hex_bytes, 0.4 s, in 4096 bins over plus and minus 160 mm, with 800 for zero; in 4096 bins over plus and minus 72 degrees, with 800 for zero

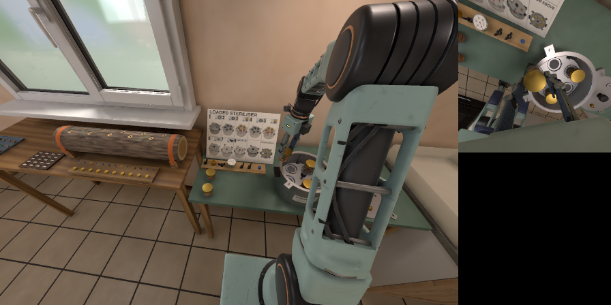R 257 483 488, 0 100 0, 86 0 51, 50. Base. Camera 724, 0 71 70, 100 0 0

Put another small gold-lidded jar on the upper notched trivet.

738B8A8857FF807796B47800800800
